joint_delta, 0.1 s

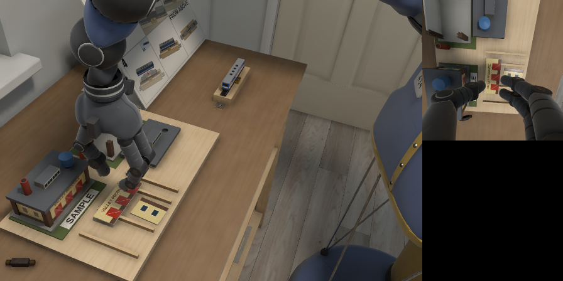R joints 118 5 -110 93 -71 27 15, 732 147 102, 0 0 -100, -95 30 0, 29, tips 0 -26 176, 15 25 178, -15 25 178. Torso joints 499. Camera 562 670 667, 0 -74 -67, -100 -6 6

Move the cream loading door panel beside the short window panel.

R490502500506508486516501t500501500i500500500m500501500 T501
